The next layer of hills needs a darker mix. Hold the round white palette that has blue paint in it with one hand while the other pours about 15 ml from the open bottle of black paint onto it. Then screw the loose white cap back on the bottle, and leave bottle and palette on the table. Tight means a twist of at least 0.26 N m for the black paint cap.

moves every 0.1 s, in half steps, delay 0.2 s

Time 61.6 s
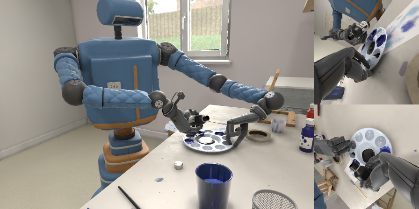C516 R539585467575515565513592463035t516518624i526570625m506571625r485569621e423543439 L569601441473591469594519473000t516463623i524444624m506455563r487458557e572554512

hold
hold
hold
hold
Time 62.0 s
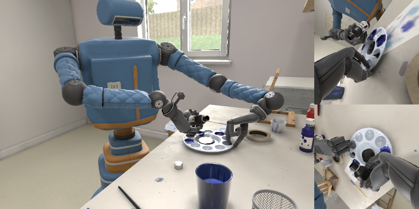C516 R539585467575515565513592463035t516518624i526570625m506571625r485569621e423543439 L569601441473591469594519473000t516463623i524444624m506455563r487458557e572554512

hold
R498494498489500492500 Lt504482493i499515493
R501490496476500486500 Lt502492498i500507498
R499488496472500484500 L496496501t500501500i500499500
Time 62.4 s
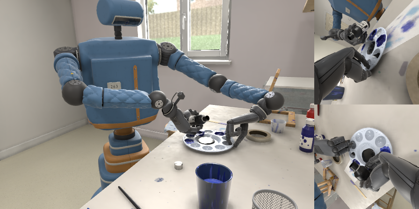C516 R539585467575515565514592462035t516518624i526570625m506571625r485569621e422543439 L569601441473591469594519473000t516463623i524444624m506455563r487458557e572554512

R499488494470500482500 L496494501
R492488485468500481500 L498488502t501501500i500498500
R483486475470500482500 L498480502t501501500i500498500
R472486459470500482500 L498472502t500505500i500496500m500500501
